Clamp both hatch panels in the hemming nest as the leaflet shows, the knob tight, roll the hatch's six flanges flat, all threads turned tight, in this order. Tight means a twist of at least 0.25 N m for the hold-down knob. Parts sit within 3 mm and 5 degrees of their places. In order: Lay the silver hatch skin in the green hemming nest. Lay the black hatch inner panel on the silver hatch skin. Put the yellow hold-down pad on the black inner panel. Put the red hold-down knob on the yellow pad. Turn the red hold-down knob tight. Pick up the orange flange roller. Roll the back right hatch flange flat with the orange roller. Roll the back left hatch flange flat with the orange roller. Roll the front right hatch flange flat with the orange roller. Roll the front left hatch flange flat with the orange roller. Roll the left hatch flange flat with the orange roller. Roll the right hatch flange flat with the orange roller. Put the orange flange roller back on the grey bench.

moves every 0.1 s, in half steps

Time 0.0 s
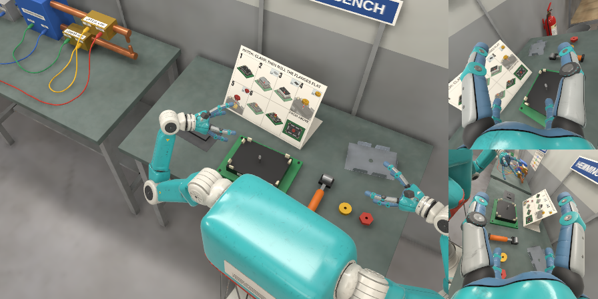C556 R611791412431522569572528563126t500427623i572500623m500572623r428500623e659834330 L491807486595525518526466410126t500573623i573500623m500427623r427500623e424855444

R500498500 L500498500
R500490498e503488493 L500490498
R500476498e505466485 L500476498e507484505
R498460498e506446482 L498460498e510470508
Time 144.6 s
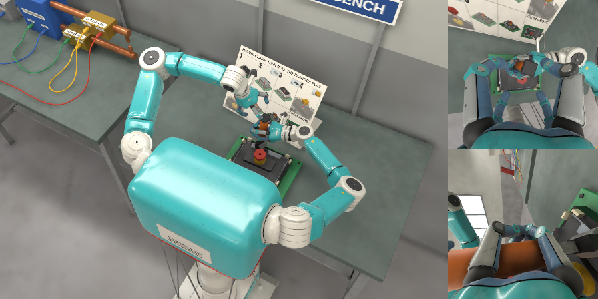C556 R517841505408520534492575434000t500493618i502500622m500506623r494500618e591821420 L518804500537592516586460531074t500544624i544500623m500456623r456500623e431763517

L518508498484480512500
L516508501484482514500
L518506500484482514500
L518508498487480515500
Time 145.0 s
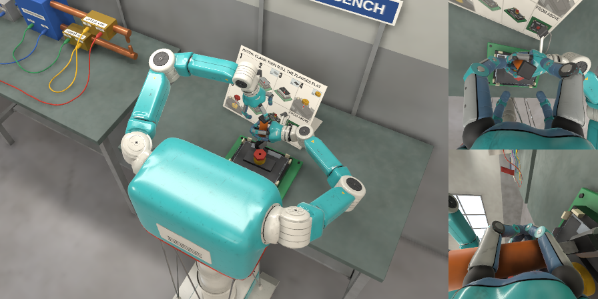C556 R517841505408520534492575434000t500493618i502500622m500506623r494500618e591821420 L522807500526596509584473547074t500544624i544500623m500456623r456500623e439763515

L516508499487480515500
L516506499488482513500
L512504499492484510500
L508502498493488508500
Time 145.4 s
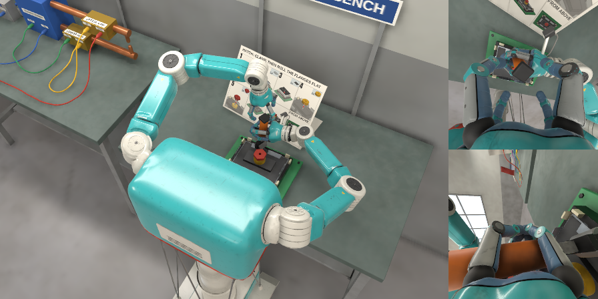C556 R517841505408520534492575434000t500493618i502500622m500506623r494500618e591821420 L525809500516599503580485559074t500544624i544500623m500456623r456500623e447764513

L505500497497494505500
L503500497498498502500
hold
hold
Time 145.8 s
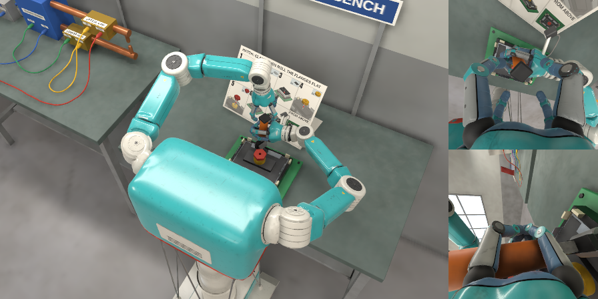C556 R518841505408520534492575434000t500493618i502500622m500506623r494500618e591821420 L526810500512599501578490562074t500544624i544500623m500456623r456500623e449764512

L498500498t500496500i496500500m500504500r504500500
L500506498t500495500i495500500m500505500r505500500
L502512498t500495500i495500500r505500500
L502518498t500494500i495500500m500505500r505500500
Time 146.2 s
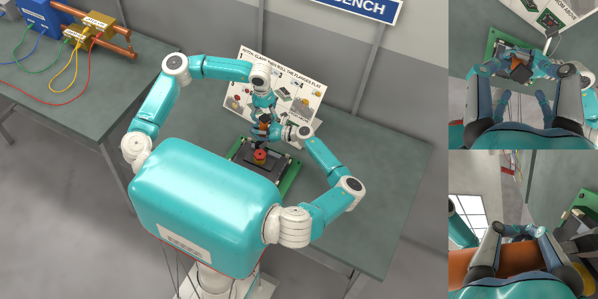C556 R517841505408520534492575434000t500493618i502500622m500506623r494500618e591821420 L526812500512599501578490562066t500539624i540500623m500460623r460500623e449765512

L502522498i495500500m500505500r505500500
L501526496t500497499i497500499m500503499r503500499
L499528496t500491498i488500498m500512498r512500498
L498528498t500497500i497500500m500503500r502500500
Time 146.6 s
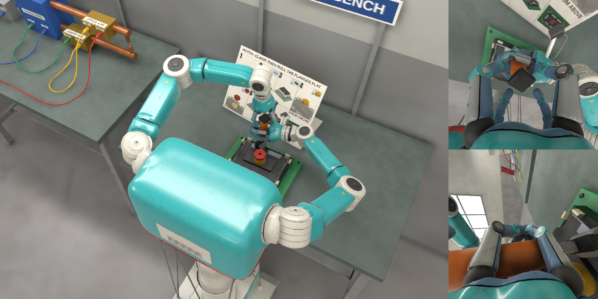C556 R517841505408520534492575434000t500493618i502500622m500506623r494500618e591821420 L527818499512599501577490562051t500532623i532500622m500467622r468500622e449768513

L498524498t500494499i492500499m500508499r507500499
L498518498t500504501i504500501m500497501r497500501
L498512498r497500501
L498508498
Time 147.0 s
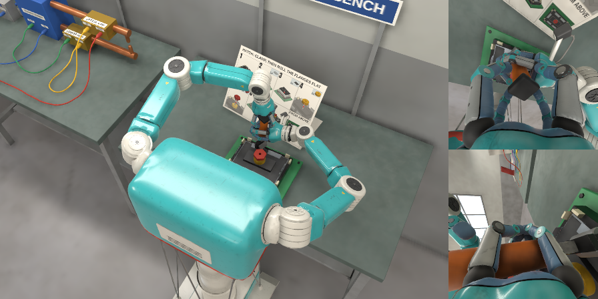C556 R517841505408520534492575434000t500493618i502500622m500506623r494500618e591821420 L526822499512599501577490562053t500534623i533500623m500467623r467500623e449771514

hold
L500498498
Lm500499500
hold
Lt500495500i496500500m500505500r504500500
Lt500494500i495500500r505500500
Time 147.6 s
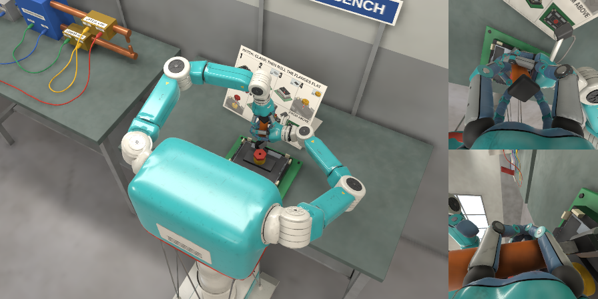C556 R517841505408520534492575434000t500493618i502500622m500506623r494500618e591821420 L526823499512599501577490562054t500534623i534500623m500466623r466500623e449771514

Lt500494500i495500500m500505500r505500500
Lt500494500i495500500m500505500r505500500
Lt500494500i495500500m500505500r505500500
Lt500494500i495500500m500505500r505500500
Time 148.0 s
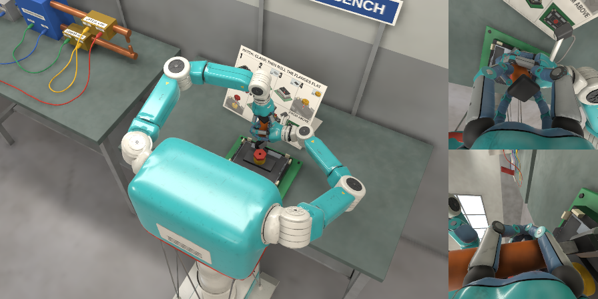C556 R517841505408520534492575434000t500493618i502500622m500506623r494500618e591821420 L526823499512599501577490562040t500526623i528500623m500473623r472500623e449771514

Lt500494500i495500500m500505500r505500500
Lt500494500i495500500m500505500r505500500
Lt500494500i495500500m500506500r505500500
Li495500500m500501500r505500500
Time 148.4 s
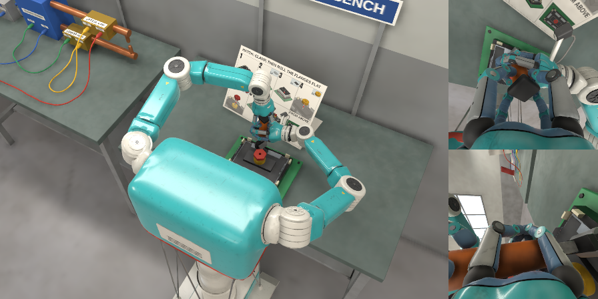C556 R517841505408520534492575434000t500493618i502500622m500506623r494500618e591821420 L526823499512599501577490562029t500520624i523500623m500477624r478500623e449771514

Lt500500499i497500500r505500500
Li500500499r506500500
Lt500488495i486500494m500516493r513500494
Lt500479489i474500485m500528485r524500485
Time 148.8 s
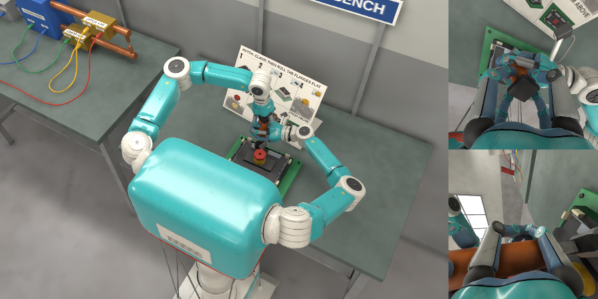C556 R517841505408520534492575434000t500493618i502500622m500506623r494500618e591821420 L526823499512599501577490562028t500519623i522500623m500477624r481500624e449771514

Lt500476487i469500481m500532481r528500481
Lt500482490i474500485m500527485r523500486
Li474500486m500527486r522500487
hold
Lt500482490m501528485
Lt500481490i473500485r523500486
Lm501529484r524500485
Lt500480489i472500484m501529483
Li471500484m501530483r525500484
Li471500483m501531483
Lt500479488i470500482m501531482r526500483
R500496498 Lm501531482
Lm501531482
Lm501531482
L500494498m501531482
Rt500510493i473500476m500469474r517500487 Lm501532481r527499482
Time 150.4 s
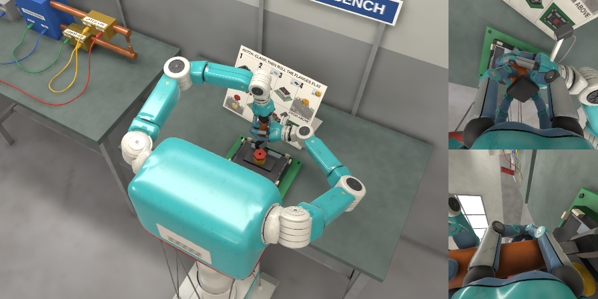C556 R517841505408520534492575434000t500493618i502500622m500506623r494500618e591821420 L526823500512599501577490562025t500517623i521500623m500478623r482500623e449771514

Rt500497500i492500491m500488489r502500497 Lt500478487i469499481m502532480r528499481
Rt500478505i522500501m500518500r479500505 Li468499480m502533480r528499481
Rt500473505i532500502m500532500r469500506 Lm502533479r529499480
Rt500473504i530500503m500531501r469500505 Lt500477486i467499479m502534479r529499480
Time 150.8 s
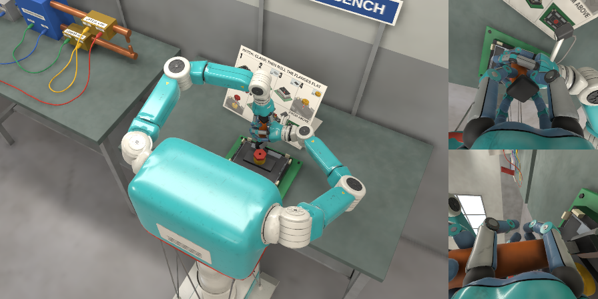C556 R518841505408520534492575434028t500476622i515500622m500518622r480500621e592821420 L526823500512599501577490562025t500517623i521500623m500478623r482500623e449771514

Ri524500501m500522501r480500502 Li467499479m502534478r530499479
Ri513500500 Li466499478m502535477r530499478
Rt500497500 Lt500476485m502535477r530499478
Li466499477m502535477r530499478
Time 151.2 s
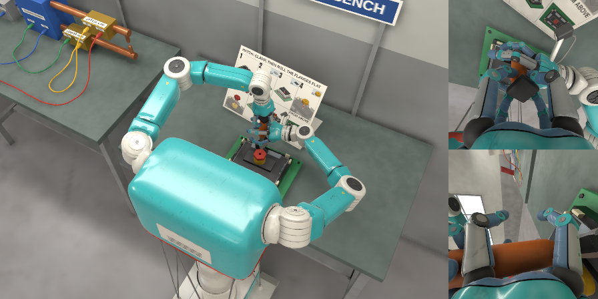C556 R518841505408520534492575434064t500461623i538500623m500539623r461500623e592821420 L526823500512599501577490562025t500517623i521500623m500478623r483500622e449771514

Li466499477m502535477r530499478
R498498498 Li466499477m502535477r530499478
Li466499477m502535477r530499478
Li466499477m502535477r530499478
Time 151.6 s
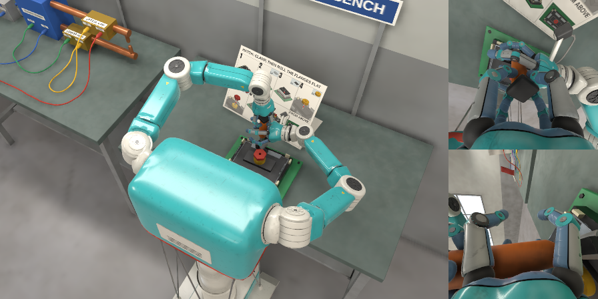C556 R517841505408520534492575434065t500460623i539500623m500539623r460500623e591821421 L526823500512599501577490562025t500517623i521500623m500478623r483500622e449771514

R500498498 Li466499477m503535477r530499478
R500498498500500502500 L500492498i466499477m503535477r530499478
R500496498 L500490498i466499477m503535477r530499478
L499488496500498500500i466499477m503535477r530499478
R500494498500500502500 L499488496500494500500t501477486i466499478m503535477r530499479
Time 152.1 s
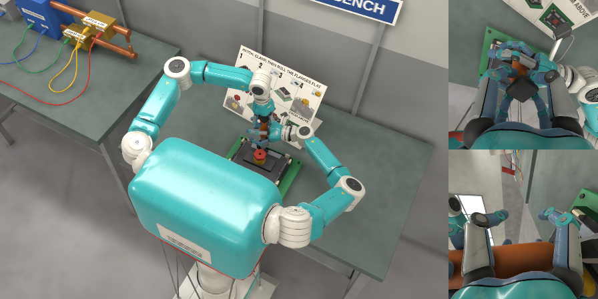C556 R517841505408519534492575434065t500460623i539500623m500539623r460500623e591822420 L527822499512599501577490563025t500517623i521500623m500478623r483500622e449771514

R499494496 L498488498500492500500t501477486i466499478m503535477r530499479
R497494497499500504500 L498486498500490500500t501477486i466499478m503535477r530499479
R498494498 L498486498500488498500t501477486i466499477m503535477r530499479
R500494498501500504500 L495482497500488498500t501477486i466499477m503535477r530499479
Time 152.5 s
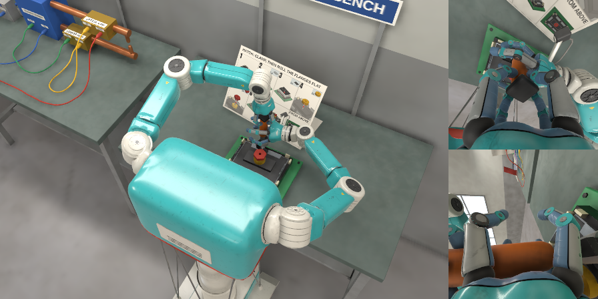C556 R517840505407517534490574434065t500460623i539500623m500539623r460500623e591822420 L526821500512599501572490568025t500517623i521500623m500478623r483500622e449770513

R500492498 L491482498500486498500t501477486i466499477m503535477r530499479
R498494498501500504500 L488484501499484496500t501477486i466499477m503535477r530498479
R498492498499500504500 L484484501499482496500t501477486i465499477m503535477r530498479
L482484502501482496500t501477486i465498477m503535477r530498479
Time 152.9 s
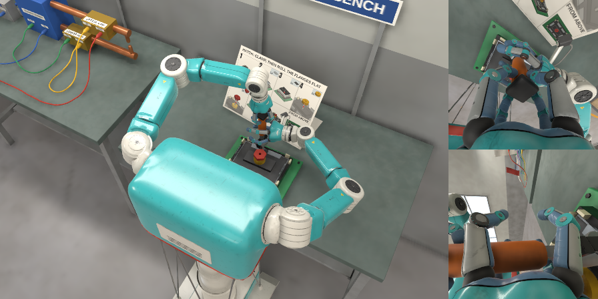C556 R517839505407515534488574434065t500460623i539500623m500539623r460500623e590824420 L525819500514599502565489575025t500517623i521500623m500478623r483500622e446769514

R499492496501500504500 L480484502501482496500t501477486i465498477m503535477r530498479
R499492496501500504500 L480486502501482494500t501477486i465498476m503536477r530498479
R497494497499500504500 L478486503501482494500t501477486i465498476m503536477r530498479
R498494498 L476486501501482494500t501477486i465498476m504536476r530498479
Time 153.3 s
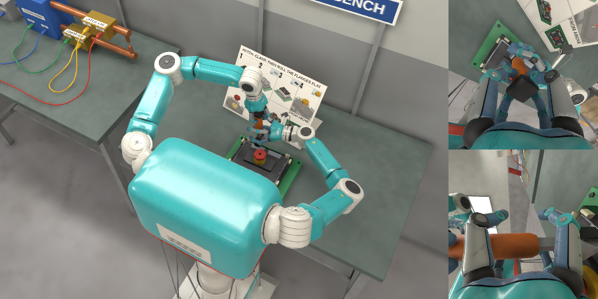C556 R517838505407512534485574434065t500460623i539500623m500539623r460500623e590824419 L520817501517598505552486584025t500517623i521500623m500478623r483500622e441767516

R500494498500500502500 L476486501501482494500t501477486i465498476m504535476r529498479
R500494498501500504500 L478488501501484494500t501477486i465498476m504536476r529498479
R498494498 L480488502501484494500t501477486i465498476m504535477r529498479
R498494498500500502500 L480488502501486494500t501477486i465498476m504535477r529498479
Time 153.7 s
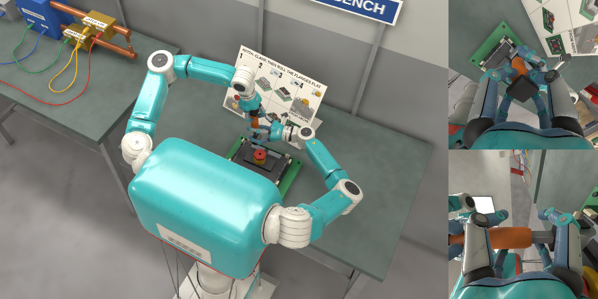C556 R517838505406510534484573434065t500460623i539500623m500539623r460500623e590825419 L516815502521597508540484590025t500517623i521500623m500478623r483500622e435766517

R500494498500500502500 L482488502501488494500t501477487i465498476m504535477r529498480
L484488501501490496500t501477486i465498475m504536476r529498479
R500496498500500502500 L488490501499492496500t501477486i465498475m504536476r529498479
L492490500t501477486i465498476m504535477r529498480
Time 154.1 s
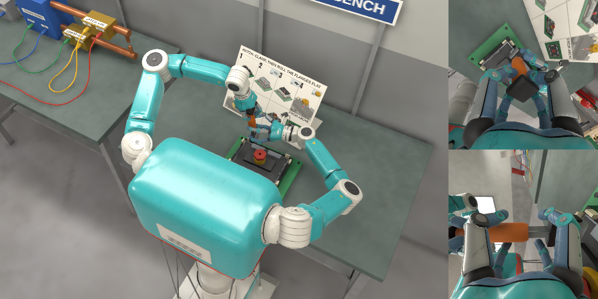C556 R518837505406508534483573434065t500460623i539500623m500539623r460500623e589825419 L513814503523597510532483593025t500517623i521500623m500478623r483500622e431766518

L495492497500498498500t501477486i465498476m504535477r529498480
L497492497t501477486i465498476m504535477r529498480
Lt501477486i465498476m504536476r529498480
Lt501477487i465498476m504535477r529498480
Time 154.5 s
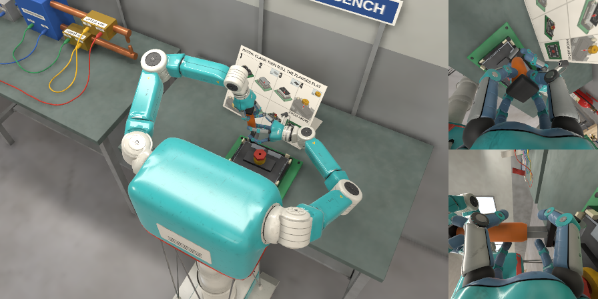C556 R518837505406508534482573434065t500460623i539500623m500539623r460500623e589826419 L512814503524597510531483594025t500517623i521500623m500478623r483500622e430766518

Lt501477487i465498476m504535477r529498480
Rt500505500i495500500m500495500r505500500 Lt501477486i465498476m504535477r529498480
Lt501477486i465498475m504536476r529498480
Rt500505500i495500500m500495500r505500500 Lt501477486i465498475m504536476r529498480
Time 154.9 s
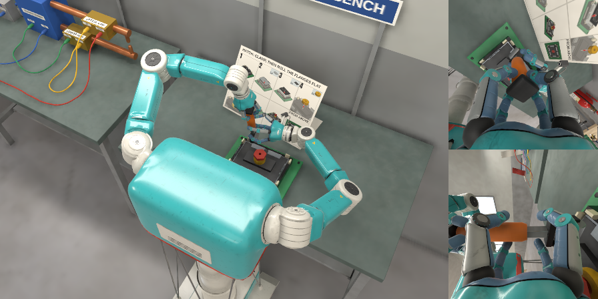C556 R518837505406508534483573434059t500464623i536500623m500536623r463500623e589826419 L512814503524597510531483594025t500517623i521500623m500478623r483500622e430766518

R500498498502498498500t500505500i495500500m500495500r505500500 Lt501477486i465498476m504535477r529498480
Rt500505500i495500500m500495500r505500500 Lt501477486i465498476m504535477r529498480
R499498496502498498500t500505500i495500500m500495500r505500500 Lt501477486i465498476m504535477r529498480
R499498496502498498500t500505500i495500500m500495500r505500500 Lt501477486i465498475m504536476r529498480
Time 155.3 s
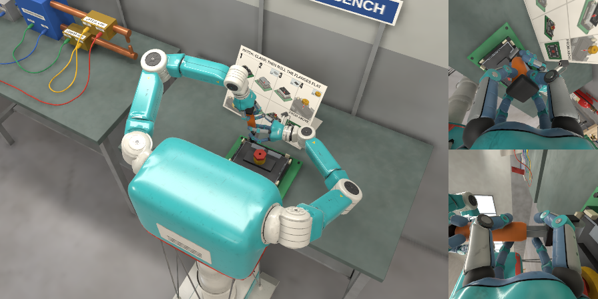C556 R518838505406509533484574434048t500469623i531500623m500531623r468500623e589825420 L512814503524597510531483593025t500517623i521500623m500478623r483500622e430766518

R500498498502498498500t500505500i495500500m500495500r505500500 Lt501477486i465498475m504536476r529498480
R500498498502498498500t500499500i495500500m500495500r500500499 Lt501477486i465498475m505535477r528498480
R500498498t500499500i495500500m500495500 Lt501477486i465498475m505535477r528498480
Ri495500500m500495500 Lt501477486i465498475m505535477r528498480
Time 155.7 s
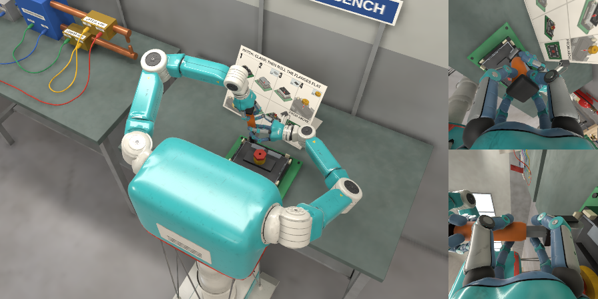C556 R518838505406510532486574435042t500470623i526500623m500526623r468500623e589825420 L512814503524597510531483593025t500517623i521500623m500478623r483500622e430766518

Ri495500500m500495500 Lt501478486i465498475m505536476r528498480
Ri495500500m500495500r499500500 Lt501478486i465498475m505536476r528498480
Ri495500500m500495500 Lt501478486i465498475m505535477r528498481
Ri495500500m500495500 Lt501478487i465498475m505535477r528498481
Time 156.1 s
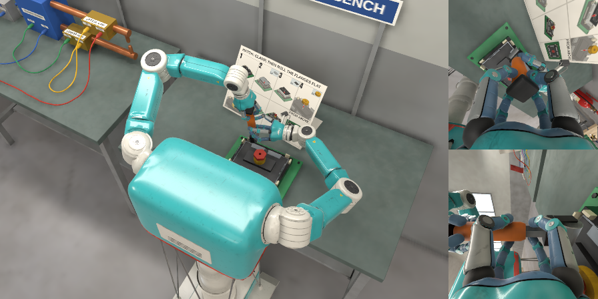C556 R518838505406510532486574435037t500470623i520500623m500520623r467500623e589825420 L512814503524597510531483593025t500517623i521500623m500478623r483500622e430766518

Ri495500500m500494500 Lt501478487i465498475m505535477r528498481
Ri495500500m500494500 Lt501478487i465498475m505535477r528497481
Rt500503499i497500499m500496498r502500500 Lt501478487i465498476m505535477r528497481
Rt500513495i484500491m500483490r516500495 Lt501478487i465498476m505535477r528497481
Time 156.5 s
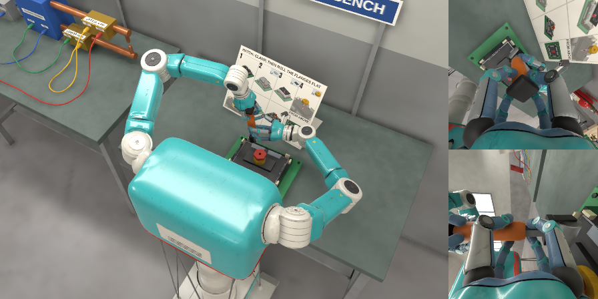C556 R518838505406510532486574435034t500470623i517500624m500517624r468500623e589825420 L512814503524597510531483593025t500517623i521500623m500478623r483500622e430766518

Rt500522491i472500482m500472481r529500488 Lt501478487i465498476m505535477r528497481
Rt500525488i468500476m500467475r533500483 Lt501478487i465498475m505535477r528497481
Rm500468476r531500484 Lt501478487i464498475m505535477r528497481
Ri470500478m500469477 Lt501478487i465498475m505535477r528497481
Lt501478487i465498475m505535477r528497481
Rt500522489 Lt501478487i465498475m505535477r528497481
L498498498t501486493i476498487m502523488r518498490
Lt500498499i495500499m501504499r503500499
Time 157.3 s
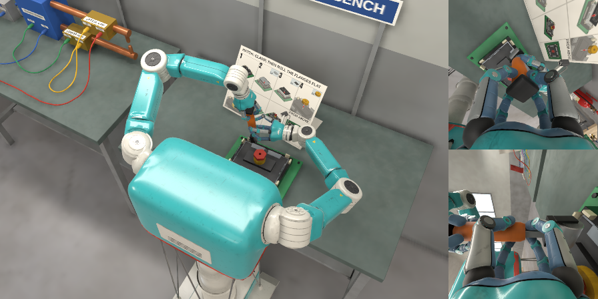C556 R518838505406510532486574435028t500474622i514500622m500515622r472500622e589825420 L512814503524597510531483593025t500517623i521500623m500478623r482500622e430766518

Lt500501500i501500500m500499500r499500500
Lt500502500i502500500m500498500r498500500
Lt500503499i503500499m500497499r497500499
Lt500508499i505500499m500495499r494500499
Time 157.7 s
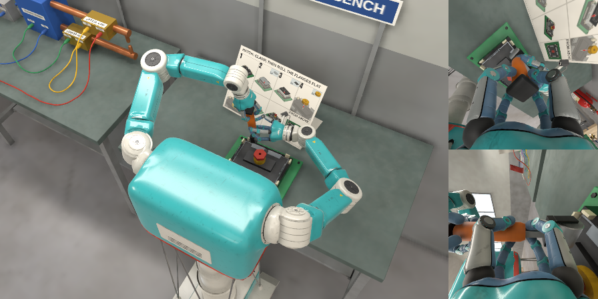C556 R518838505406510532486574434028t500474622i514500622m500515622r472500622e589825420 L512814503524597510531483593032t500520623i524500623m500474623r479500622e430766518

Lt500516500i514500500m500485499r486500500
Li511500500m500488500r486500501
Lm500494500
hold
